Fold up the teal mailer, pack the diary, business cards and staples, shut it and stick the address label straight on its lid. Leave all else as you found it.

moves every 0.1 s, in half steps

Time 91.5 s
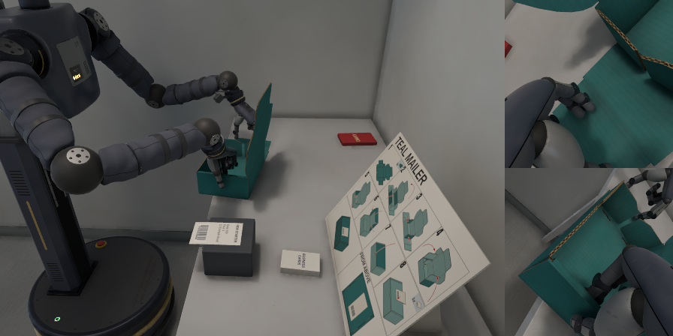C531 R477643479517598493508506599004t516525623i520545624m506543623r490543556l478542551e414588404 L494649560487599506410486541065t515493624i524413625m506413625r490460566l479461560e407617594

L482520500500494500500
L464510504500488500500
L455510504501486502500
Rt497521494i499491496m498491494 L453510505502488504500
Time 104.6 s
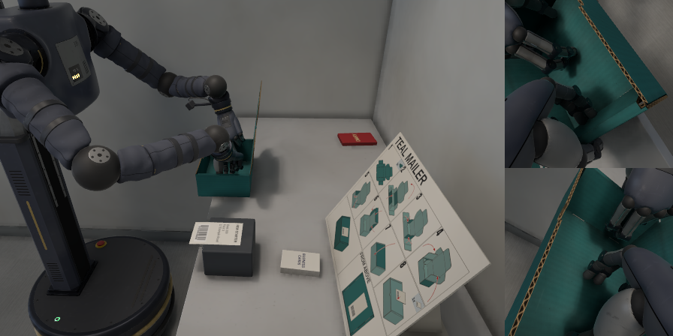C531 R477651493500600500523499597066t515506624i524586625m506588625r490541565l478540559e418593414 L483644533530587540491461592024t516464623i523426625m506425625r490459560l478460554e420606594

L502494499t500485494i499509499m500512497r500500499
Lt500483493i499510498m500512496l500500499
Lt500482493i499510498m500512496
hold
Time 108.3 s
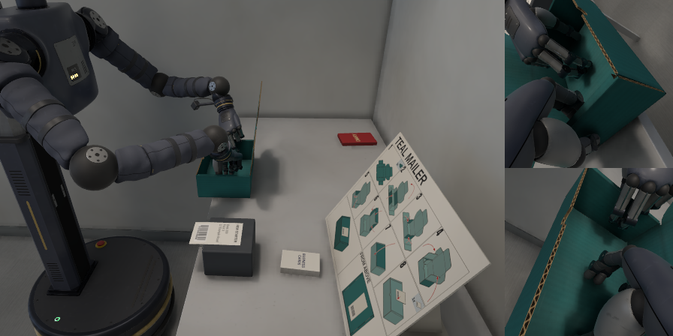C531 R477651492501600500523499597069t513504624i523587625m506589625r490541565l478540559e418593414 L484645533534594501502498600003t514458623i522440623m505439623r490456555l478458551e410610604

L499538498t500501500i500499500m500499500
L500532500t500502500i500498500m500498500
L500524500t500502499i500496500m500496500r500500501
L499516503501500506500t500502499i500495500m500495500
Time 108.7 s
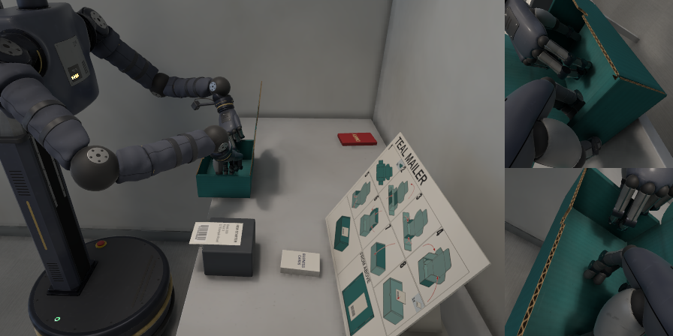C531 R477651492501600500523499597069t514504624i524587625m507589625r490541565l478540559e418593414 L484645533533594501502498600010t513462623i522438623m505437623r490456555l478458551e411610603

L499506503501500506500t501518500i501486502m500488501r500502505l500501501e499504494
L499474503501500511500t502527501i501482503m501484502r500504506l501502505
L496436502499500516500t501521501i501486502m501488502r499502507l500502504
L496412502497500517500t501509501i500495501m501495501r500503505l501502506
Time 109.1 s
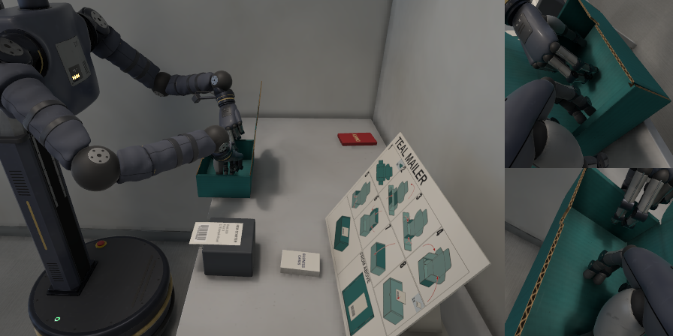C531 R477651492501600501523499597069t514503624i524587625m507588625r490541565l478540559e418593414 L483638533527596501503498600049t515485624i523420626m506421625r490460561l478460554e413608603

L496414506494500519500i500501500r500501503
L493430537484490521500r500500502l501501504
L491450573473478522500l500500502
L495468594465474519500r500499502
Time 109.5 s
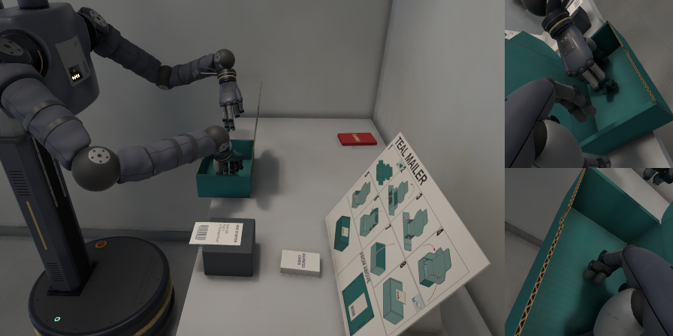C531 R477651492501600500523499597069t514503624i524587625m507588625r490541565l478540559e418593414 L480622541513599490494510599050t515486625i523421626m506421625r490460564l479461559e414603609

L507478597457476517500
L534488584452486510500
L561498566450498502500
R497524495 L575506548452506497500
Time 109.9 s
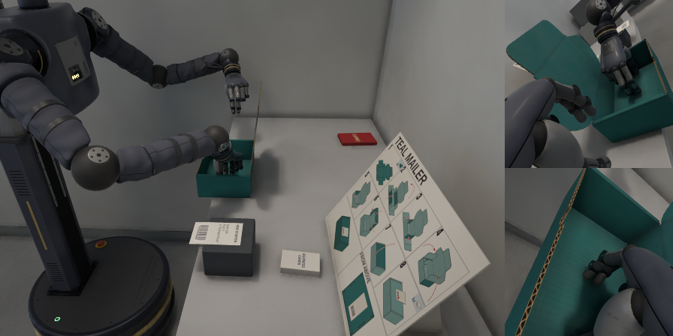C531 R477651492501600501523499597069t514503624i524587625m506588625r490541565l478540559e418593414 L486618558509590458483543589050t515486625i523421626m506421625r490460566l479461559e407605614

L576508537453510494500
R496524497 L556508524466508494500
L525506510487502495500
L505504502499500498500
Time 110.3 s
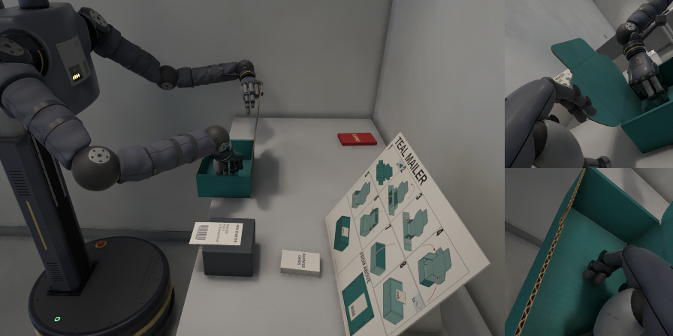C531 R477651492501600501523499597069t514503624i524587625m507588625r490541565l478540559e418593414 L497618562509576436489565576050t515486625i523421626m506421625r490460566l479461559e416603606

hold
L504504500
L528516493
L561532484
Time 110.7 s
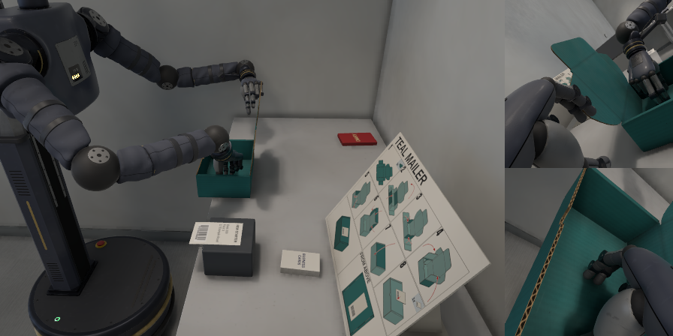C531 R477651493501600500523499597069t514503624i524587625m506588625r490541565l478540559e418593414 L498619562510576436490564576050t515486625i523421626m506421625r490460566l479461559e418602605

L568538467
L550532451
L516520450503496501500
L483504460507490501500
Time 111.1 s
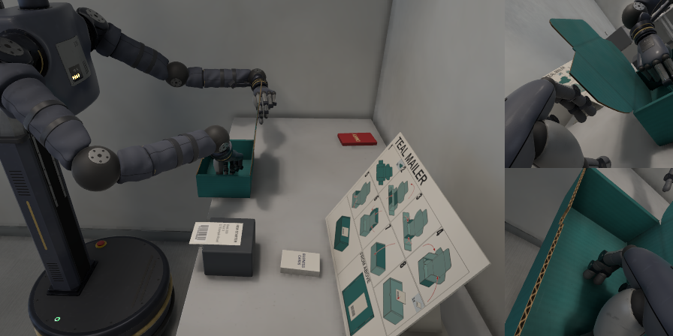C531 R477651492501600501523499597069t514503624i524587625m506588625r490541565l478540559e418593414 L508625553509577437489564576050t515486625i523421626m506421625r490460566l479461559e428598595

L458496469510484502500
L447492477513478505500
L442490482518474505500
L440488473521464506500
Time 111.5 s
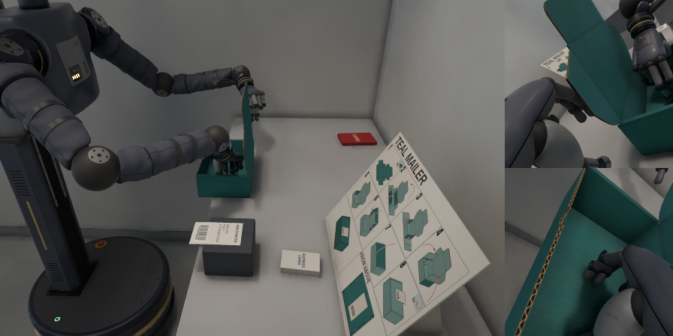C531 R477651493501600501523499597069t514503624i524587625m506588625r490541565l478540559e418593414 L497624548517584448475555580050t515486625i523421626m506421625r490460566l479461559e410609604

L441488457522454509500i501499500
L449488440519450511500
R497524495 L462490427513450509500i502497500
L478494417504452505500e484542448
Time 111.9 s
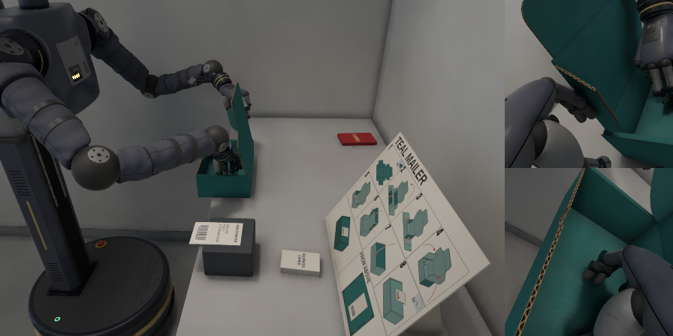C531 R477651493501600501522499597070t514502624i524586625m506588625r490541565l478540559e418593414 L487622539526591468443541571048t515486625i522425625m506421625r490460566l479461559e398614609

L492496415501452502500i503494500e487554410
L511500421500458500500i502495500e501548397
L533504431502466499500i500499500m501497501e515532399
L546510449503476501500i499501500m501496501e524516417
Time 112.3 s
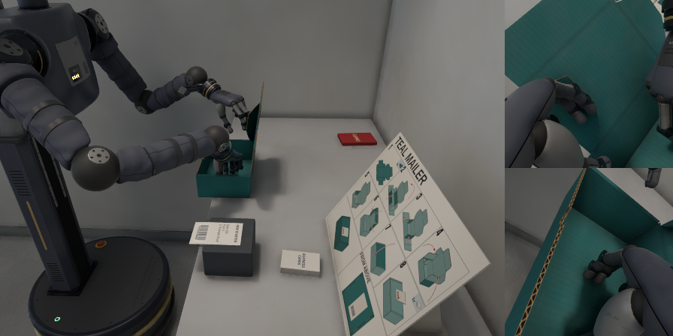C531 R477651492501600500523499597070t514503624i524587625m506589625r490541565l478540559e418593414 L488621523535591477424541550050t515486625i525419625m506423625r490460566l479461559e398623590

L548512466501486502500m501496501
L516504492500498500500m500496500
L473494513500508500500
L449484527502514499500m500496500
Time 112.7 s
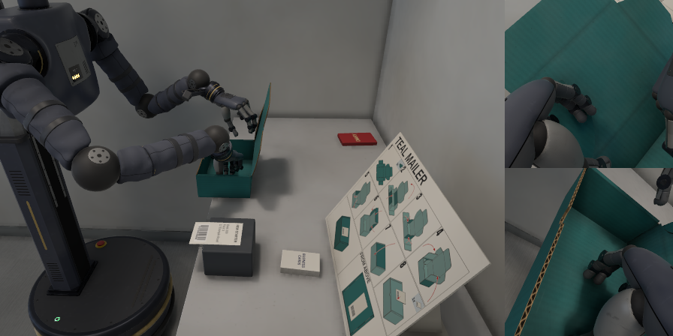C531 R477651492501600500523499597070t514503624i524587625m506589625r490541565l478540559e418593414 L490621520535591479422541547051t515486625i524420625m507420625r490460566l479461559e399624586

L442478531503514501500
L439472530501514502500
L439468530501514502500
L460478522
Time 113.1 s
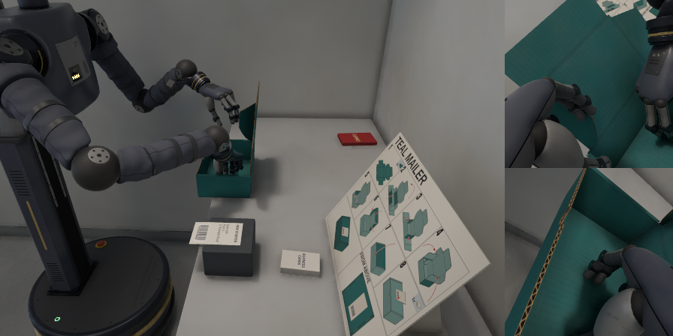C531 R477651492501600501523499597070t514503624i524587625m506589625r490541565l478540559e418593414 L476614527533591476427541555052t515486625i524420625m507418625r490460566l479461559e393622597

L485494510m500501500
L501502502m500502500
hold
hold
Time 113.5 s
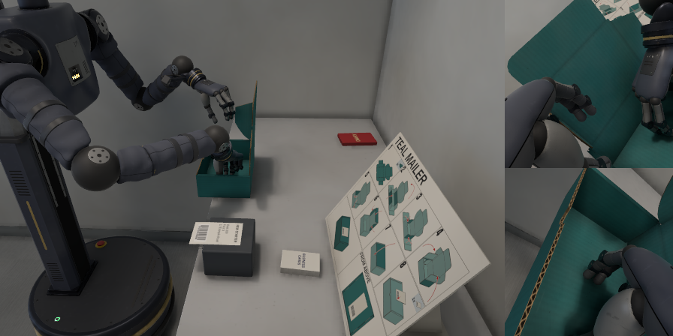C531 R477651492501600501523499597070t514503624i524587625m506589625r490541565l478540559e418593414 L474613528533591476428541556051t515486625i524420625m507420625r490460566l479461559e392622599

Lm500501500
hold
L502500499
hold
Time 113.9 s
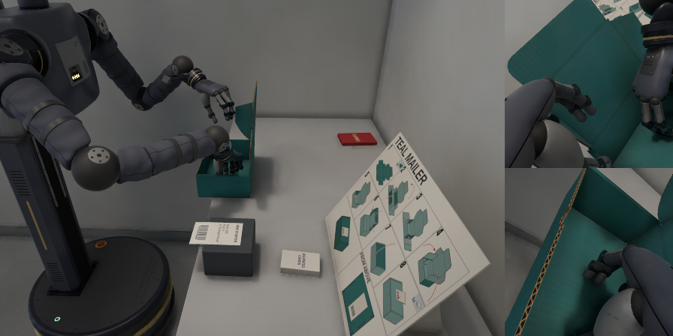C531 R477651492501600501523499597070t514503624i524587625m506588625r490541565l478540559e418593414 L474613528533591476428541556051t515486625i524420625m507420625r490460566l479461559e392622599

hold
hold
R497478499
R496432502
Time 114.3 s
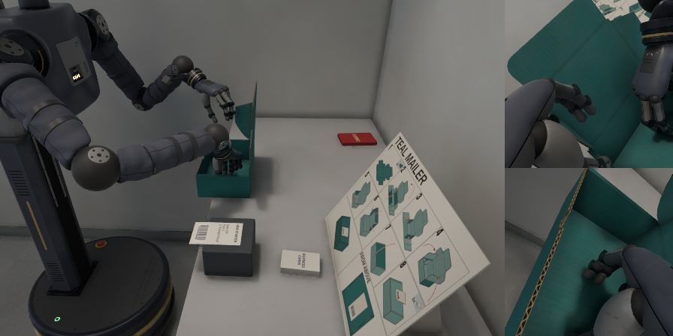C531 R477648492500600500523500597069t515505624i524588625m506589625r490541565l478540559e418593413 L474613528532591476428540556051t515486625i524420625m507420625r490460566l479461559e392622599

R503394505t501500500i500501500r500500501l500499501
R496390500t500499500
R489402477502502499500e499456465
R482424449506504499500e477460444 L499504498501504502500
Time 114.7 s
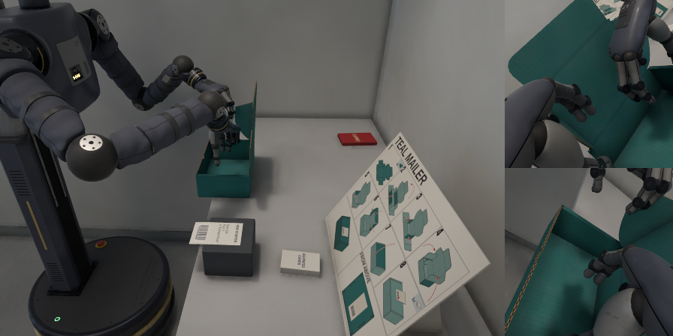C531 R476625490501600501524499597070t515504624i524589625m506589625r490540566l478539560e420584408 L474613528532591476428540556051t515486625i524420625m507420625r490460566l479461559e392622599

R473446417511504499500e445476424 L499512485510520506500
R471466394516504497500e421486416 L500520473519536511500
R494482387529504495500 L501524470523542515500
R523494393542502491500 L499526471523544515500
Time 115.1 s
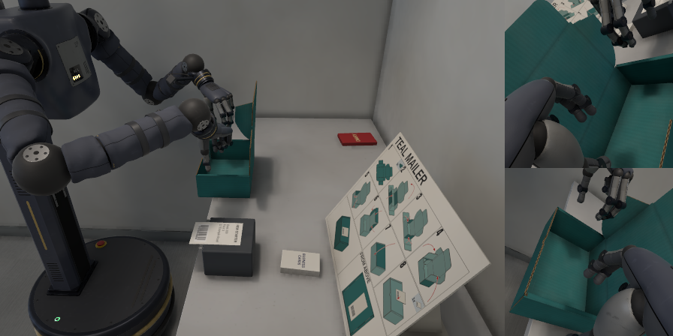C531 R473618468505598518526481595070t515504624i524589625m506589625r490540566l478539560e405580392 L474618523518597482442525578051t515486625i524420625m507421625r490460566l479461559e402617601

R546502398549500487500m500501500 L499526471523544515500
R558506400553500485500 L499526471523544515500
R563508405553500485500 L499526470521544516500
R557510412551502486500 L499524471520540515500
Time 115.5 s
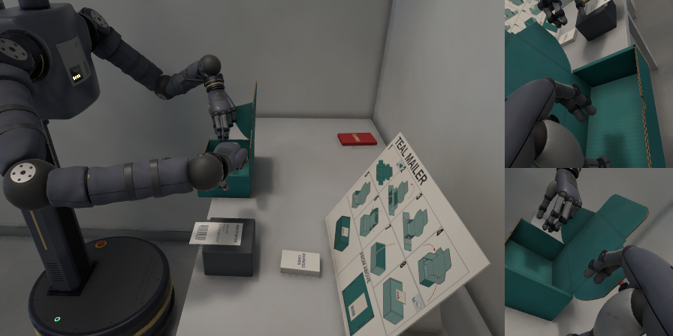C531 R486618448515583554522444580070t515504624i524589625m506590625r490540566l478539560e398588391 L473624517502600496470505595051t515486625i524420625m507421625r490460566l479461559e416610596

R535508445533502490500 L500514482513526509500
R514504482 L499504494
hold
hold
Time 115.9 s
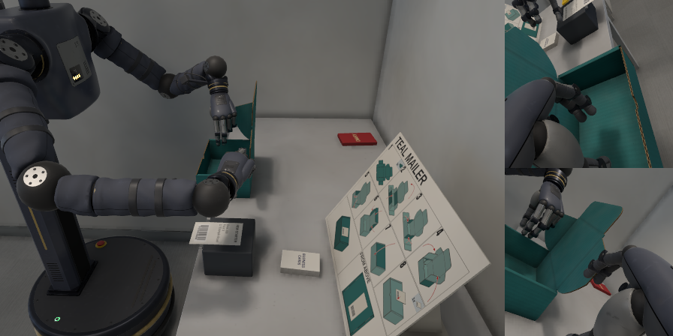C531 R489619444517577562521436574070t515504624i524589625m506590625r490540566l478539560e401592395 L472625516500600500477500597051t515486625i524420625m507421625r490460566l479461559e421607593

R499502503
hold
hold
R500502500 L497500499
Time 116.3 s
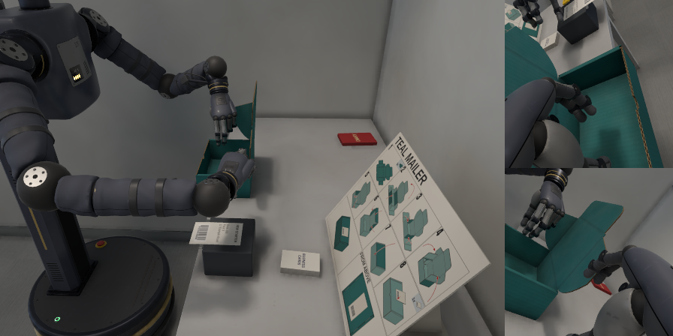C531 R489619444517577562521436574070t515504624i524589625m506590625r490540566l478539560e401592395 L473625515500600500477500597051t515486625i524420625m507421625r490460566l479461559e421607593

hold
hold
hold
R527514500t500508500i500495500m500492500 L498536501t500508500i500493500m500492500
R553526503t500510500m500490500 L498572501t500510500i500491500m500490500
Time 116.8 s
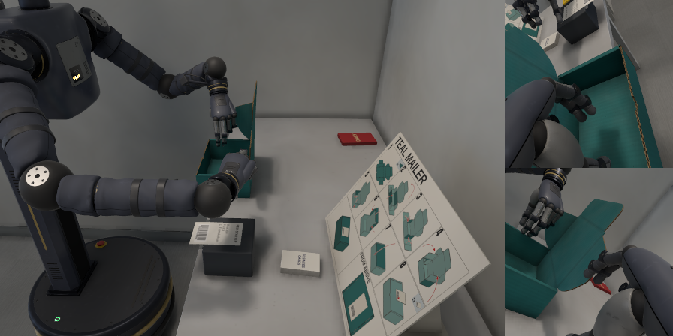C531 R491620443517577562521436574068t515505624i524588625m506588625r490540566l478539560e404592397 L472628515500600499477501597053t515487625i524419625m507419625r490460566l479461559e419608593

R559528516t500505500i500495500m500495500 L501588502i500492500
R550526525t500504500i500495500m500496500 L502584499
R526516539t500499500i500499500m500500501e528498531 L497574499e475522490
R508508547t500509500i499496500m500495500r500500499l501501499e503506510 L497560499
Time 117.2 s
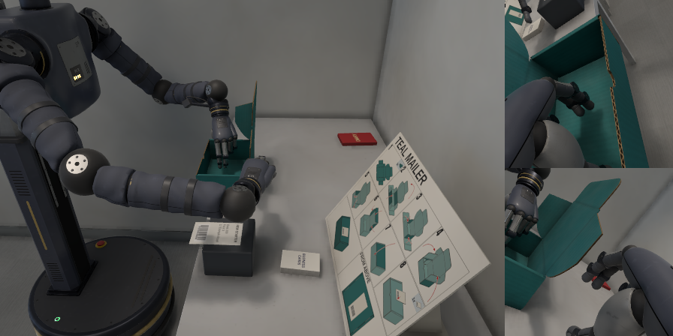C531 R501625447517577562521436574054t515512624i524582625m506581625r490540566l478539560e415591408 L472644515499600499477500597070t515496625i524411625m507411625r490460566l479461559e413613592

R498504532t500502500i500498500m500499500r500499500l501500500e494508501 L497548499500500500500
R495500513500502500500t500509499i500494500m500495499r500500499l500500499 L500538500
R477494507494508501500t500498500i500499500m500501500r500500501l500500501 L501526502
R457492512490516503500 Lt499498500
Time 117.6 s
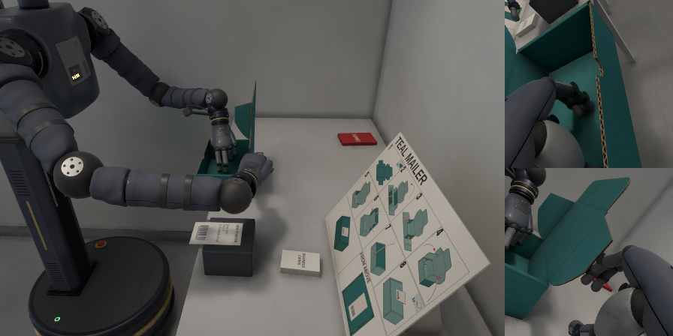C531 R499625454519578560523438575044t515519624i524577625m506577625r490540565l479539559e411593405 L472651514500600499477501597072t516498624i524411625m507412625r490460566l479461559e412615591

R445492520486524507500i500502500 Lt499497500m499498501
R441492529482532509500 Lt498496500
R446492535482532509500e433462435 Lt498495500m499498501
R462492536486530509500e464454453 L498524505
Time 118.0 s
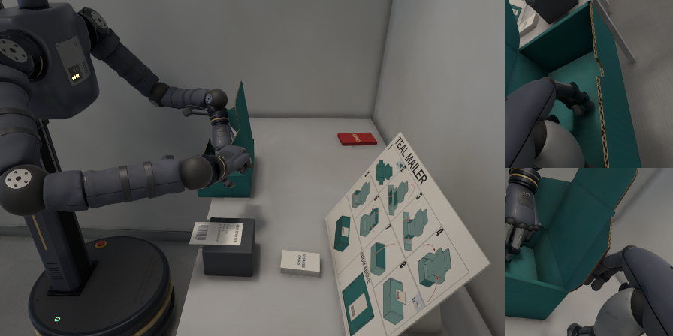C531 R486624458525586544543449575049t515515625i523578625m506579625r490540566l479539560e394590390 L472651514501600499477501597072t516499624i524411625m506411624r490460566l479461559e412615591

R475492536490528507500i502503500e487446464 Lt498494500m499498502
R480494536490526507500e502442472 Li500499500m499497502
R486496536492524506500i502504500 Lt498493500
R492496539495522504500i502504500 Lt498493501
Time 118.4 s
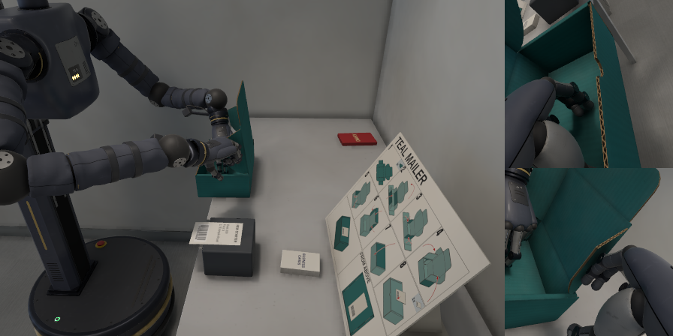C531 R482623463528590533559456568049t515515625i523577625m506579625r490540566l479539560e393579384 L472651514501600499477501597072t515498624i524411625m506411624r490460566l479461559e412615591

R495496540497522504500i501504500 Lt498492501m500497502
R498496541497522504500i501504500
R504498549496528502500i501504500e504574540 Lt498492501m500497503
R512500561498538501500e512600565 Lt498491501m500497502
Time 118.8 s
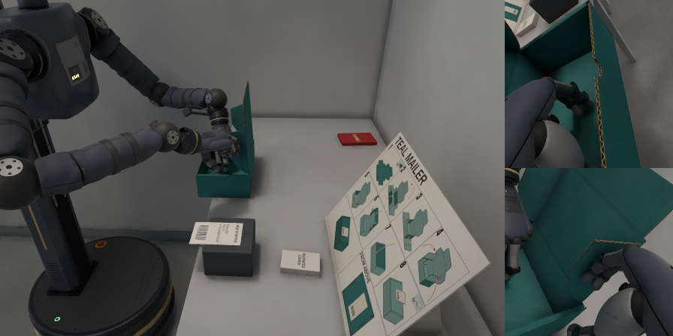C531 R479622473532591525572459556050t515515625i524580625m506579625r490540566l479539560e393587388 L472651515501600499477501597072t515498624i524410625m506411625r490460566l479461559e412615591

R528500562500540500500e524598582
R545500556499536498500e539576585
R554504543497526499500i499498500e543548575 Lt500495500i500503500m500501500
R556508524498516501500i499497500m501503501 Lt500491500i500505500m500504499r500500498l500500498
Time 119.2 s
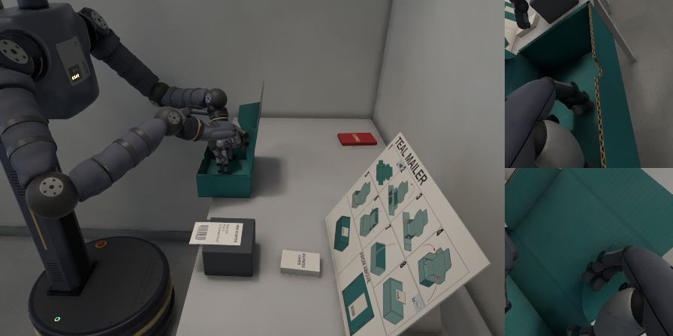C531 R486622484538591517583459536050t515515625i525582625m506577625r490540566l479539560e400603404 L472651515501600499477501597071t515497625i524411625m506411625r490460566l479461559e412615591

R522504505498506501500 L499526503t500486500i500507500m500507499r500500497l501500497
R471494490498492501500 Lt500486500i500504500m500506500
R440474482498486501500m500503500 Lt500489500i500502500m500503500r500500497l501499497
R438452479500486500500 Lt499491500i500501500r500500497
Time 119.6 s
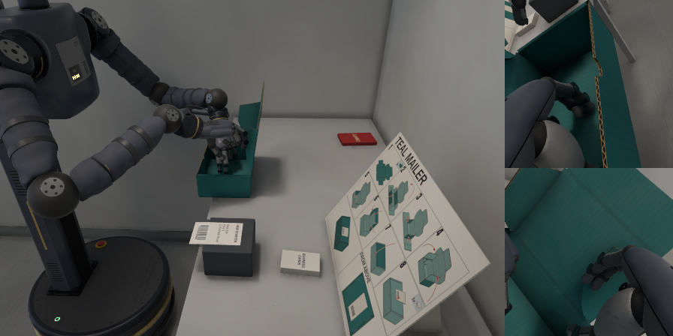C531 R482619483537591517583459539050t515514625i524579625m507579626r490540566l479539560e398601402 L472651515500600500477500597067t516496624i524413625m506414624r490460563l479461556e412615591

R448432481500490500500 Lt500494500i500500501m500499500l500500498
R459418484 Lt500496501m500498501r500499498l500499499
R487414495500510500500 Lt499497500i500499500r500499499
R526416512501528497500m500499500e563496538 Lt499498500i500498500r500499501l500500501
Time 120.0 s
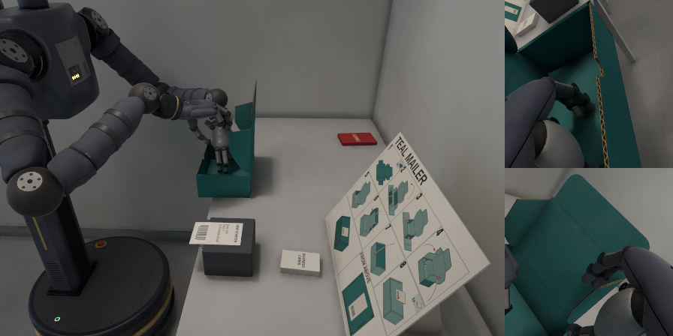C531 R473602480538591518582458540051t515514625i524579625m507581625r490540566l479539560e398594395 L472651514500600499477501597066t516495624i524414626m506414625r490459560l479459554e412615591

R552418524502540495500m500498500 Lr500500502l500501502
R561420528501544493500 Lt500499500r500500503l500501502
R560422527501546493500 Lm500498500l500500502
R560422527501546493500 Li500498500
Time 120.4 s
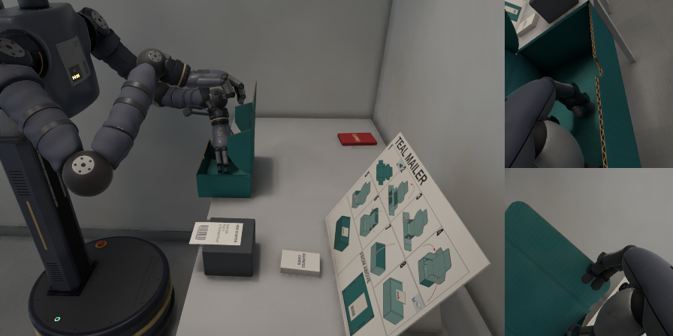C531 R485584485546588506588453512050t515514625i524579625m507579626r490540566l479539560e417594413 L472651514500600499477501597066t516495624i524414625m506414625r491459563l479460556e412615591

R566440521501538493500 Lm500498501r500501501l500500501
R577470511500524496500
R563492501 Lt499500501r500500501l501501501
R530500499499502498500
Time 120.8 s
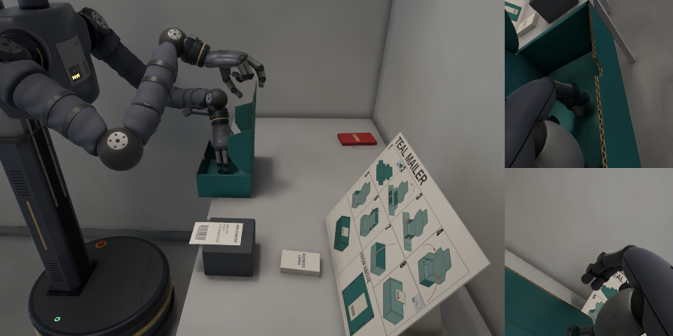C531 R497575488549587497587451494050t515514625i524579625m507579626r490540566l479539560e428589427 L472651515500600499477501597066t516495624i524413625m506413625r491460564l478460557e412615591

R508504498e500496496
Li500498500
Rt500501500i500499500m500499500
R505512502t500505500i500495500m500495500
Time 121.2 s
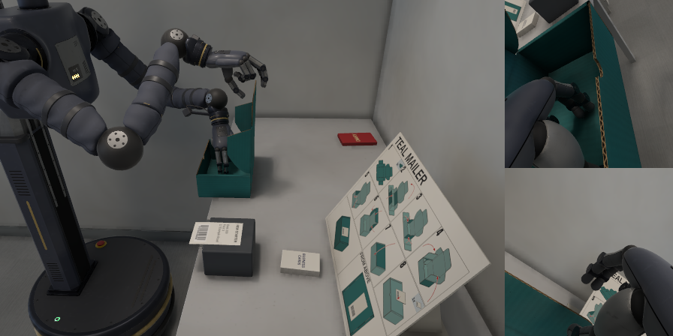C531 R499575488550587497586450494050t515514625i524579625m507579626r490540566l479539560e428588426 L472651514500600499477501597067t516495625i524413625m506414625r491459564l479461558e412615591

R505524502m500495500
R505532502t500505500i500495500m500495500
R504534500t500504500i500495500m500495500
R503532501t500504500i500495500m500495500
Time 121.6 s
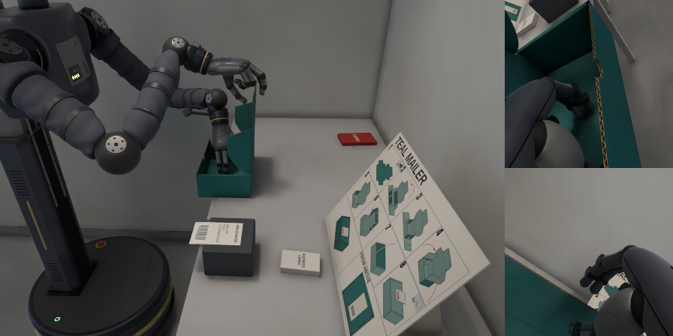C531 R499581488550587497586450495038t515520625i524573625m507573626r490540566l479539560e426591426 L472651514500600500477500597067t516495625i524413625m506414625r491459564l479461558e412615591

R504532503t500504500i500495500m500494500
R505532502t500505500i500495500m500494500
R505534502t500505500i500495500m500494500
R504526500t500505500i500495500m500494500
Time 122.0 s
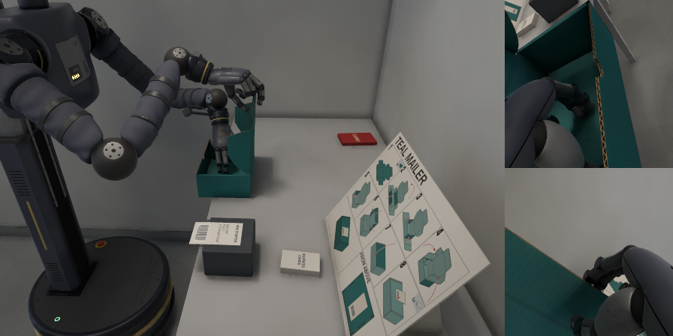C531 R499588488550587497586450495025t515525625i524567625m507565626r490540566l479539560e424595425 L472651514500600500477500597066t516495625i524413625m506414625r491459564l479461558e412615591

R504512500t500505500i500495500m500494500
Rt500505500i500495500m500494500
Rt499505500i500495500m500494500
Rt499505500i500495500m500494500
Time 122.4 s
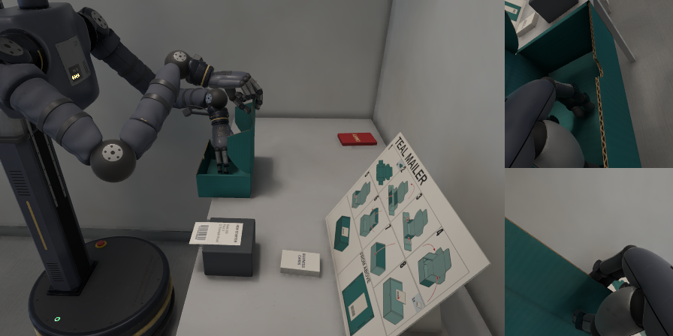C531 R499589488550587497586450495013t515531625i524560625m507558626r490540566l479539560e423595425 L472651514500600500477500597066t516495625i524413625m506414625r491459564l479461558e412615591

Rt500505500i500495500m500494500
Rt500506500i500495500m500494500
Rt500502499i500499499m500499499
Rt502517494i498493497m499493496r500500498l500500498
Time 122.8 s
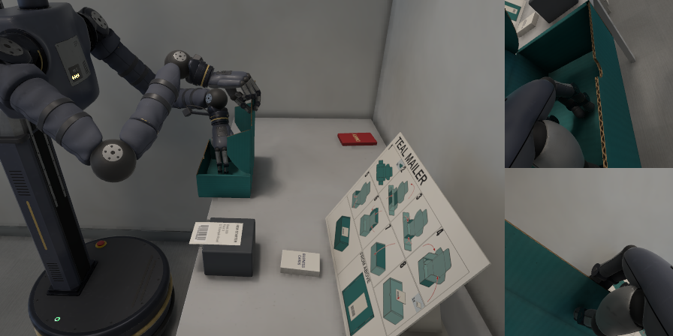C531 R499589488550587497586450495005t515534625i524556626m507552626r490540566l479539560e423595425 L472651514500600500477500597066t516495625i524413625m506414625r491459564l479461558e412615591

Rt504530486i497487494m498487492r500500497
Rt505537480i497484493m498483489l501500497
Rm499483489r500500497
Rm500482489r500500497l501501497
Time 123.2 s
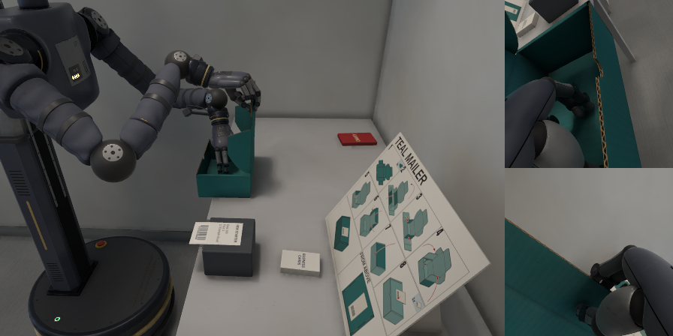C531 R499589488550587497587450495000t515539623i524552624m505552625r490540564l479539557e423595425 L472651514500600499477501597067t516495625i524413625m506414625r491459564l479461558e412615591

R507500501r500500497
R509498500r500500497l500500498
Rt504534482r500500497l500500498
R504500500
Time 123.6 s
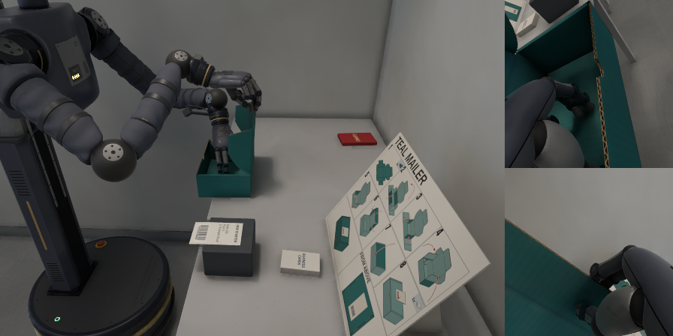C531 R500589488549587497587451494000t515539623i525552624m506551625r491540560l479540554e423595425 L472651514500600499477501597067t516495625i524412625m506414625r491459564l479461558e412615591

Rr500501497l500501498
R504502500501500497500
R496504500499500480500e485510483
R485508501498500459500r499501499l500501499
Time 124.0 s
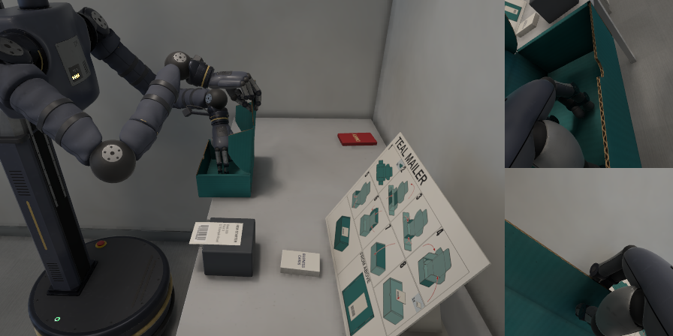C531 R500589488551586497586448494000t515539623i525552624m506551625r491541557l479541552e422596424 L472651514500600499477501597067t516495625i524412625m506414624r491459564l479461558e412615591

R474514502496500446500
R468518502495500444500
R476530501496500446500r500501499e446540480
R491542500496500451500e454532487
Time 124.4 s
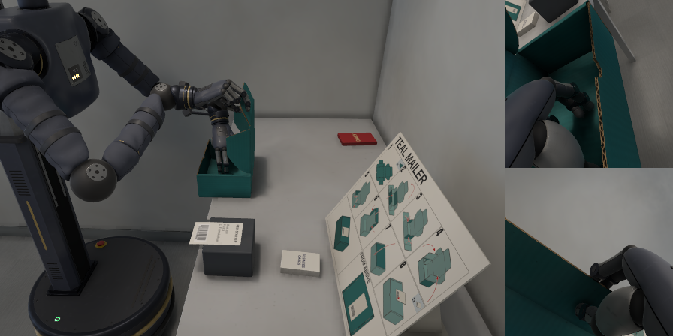C531 R494590489582556495556417496000t515539623i525552624m506552625r490542556l478542552e411605419 L472651514500600500477500597067t515495625i524412625m506414625r491459564l479461558e412615591

R521550498497500462500e472524498
R552556497498500472500e492514511
R570562497498498481500t503530483i494484492m498479486r500501500l500500499e505508520
R570566497498498487500e511504523
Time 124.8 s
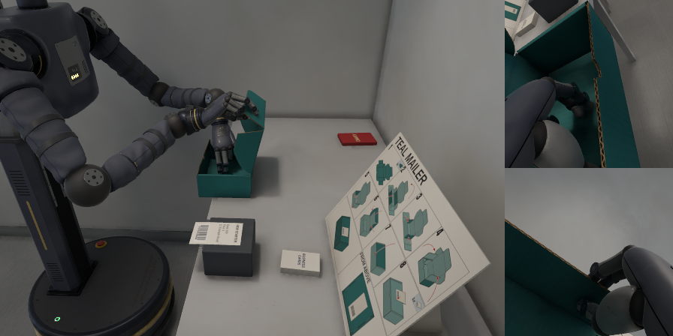C531 R501596488594533494533406498000t516543622i526555625m506554626r490543556l478542551e409608421 L472651514500600500477500597068t515495625i524412625m506413625r491459564l479461558e412615591

R563568496499500489500e513504527
R554568496500500487500e513506531
R537554498
R517532498500500500500
